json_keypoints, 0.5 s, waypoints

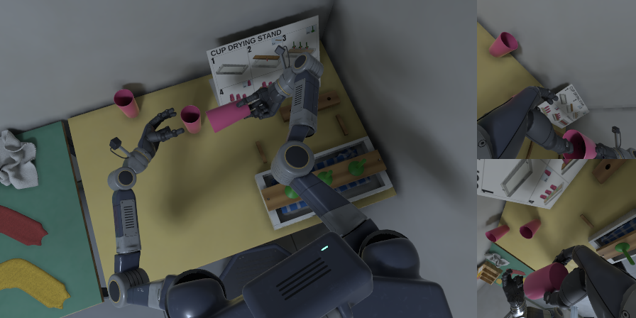R 598 8 1121, -21 97 -9, 2 -9 -100, 52, tips 15 11 124, 24 78 126, 7 78 125, -10 43 56, -22 42 51. L 598 215 1116, 27 -96 5, -85 -21 48, 88, tips 15 5 124, 24 -98 126, 6 -98 126, -10 -40 66, -21 -40 59. Base. Camera 107 113 2173, 30 -6 -95, -20 -98 0
{"right": {"points": [622.7, -109.4, 1131.9, 597.2, 10.8, 1156.5, 598.5, 4.2, 1085.0], "thumb": [15.1, 10.8, 124.4], "index": [24.0, 77.6, 125.6], "middle": [6.6, 77.6, 125.4], "ring": [-9.7, 43.3, 55.7], "little": [-22.1, 41.9, 50.6]}, "left": {"points": [565.9, 330.0, 1109.3, 552.2, 203.1, 1141.4, 644.3, 226.1, 1089.8], "thumb": [15.5, 5.0, 124.5], "index": [24.2, -98.1, 125.6], "middle": [6.4, -97.9, 125.5], "ring": [-9.8, -40.1, 66.2], "little": [-21.3, -39.6, 59.0]}, "base": [0.0, 0.0, 0.000]}

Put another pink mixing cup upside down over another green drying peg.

{"right": {"points": [571.1, -214.7, 1187.9, 523.4, -108.4, 1147.4, 543.3, -133.0, 1099.8], "thumb": [16.0, 31.8, 121.4], "index": [22.8, 66.5, 124.1], "middle": [6.4, 66.4, 122.8], "ring": [-9.8, 43.5, 55.6], "little": [-21.8, 41.9, 50.6]}, "left": {"points": [608.7, 310.3, 1131.9, 594.3, 185.2, 1094.1, 685.0, 231.7, 1059.1], "thumb": [15.5, 4.9, 124.5], "index": [24.1, -98.3, 125.5], "middle": [6.3, -98.0, 125.5], "ring": [-9.8, -40.1, 65.7], "little": [-21.3, -38.6, 60.0]}, "base": [-0.1, 0.0, 0.000]}
